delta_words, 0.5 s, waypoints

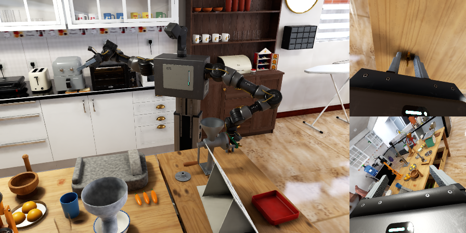R -585 372 1622, -54 21 -81, -70 41 58, 110. L 356 911 1488, 0 100 0, -98 0 -21, 34. Base. Camera 926, 0 41 91, 100 1 0

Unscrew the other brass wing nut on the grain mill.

R right 0 L right 20 up 53 near 9 tipnear 2 tipleft 9 B500500500
